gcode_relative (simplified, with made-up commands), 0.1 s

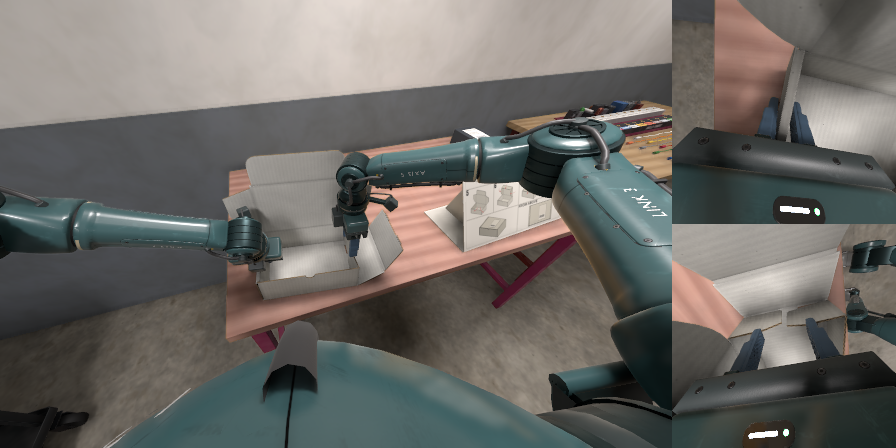R 479 -100 84, 0 0 -100, -100 -5 0, 59. L 491 129 38, 44 6 -90, 4 -100 -5, 17. Base. Head -8 45. Camera 108 -11 530, 70 -10 -71, -14 -99 0

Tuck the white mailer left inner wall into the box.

T1 G91 G1 X0.0 Y0.0 Z0.0 A0.0 B0.0 C0.0 S58.5
T2 G91 G1 X0.0 Y0.1 Z-0.3 A0.0 B0.0 C0.0 S13.4
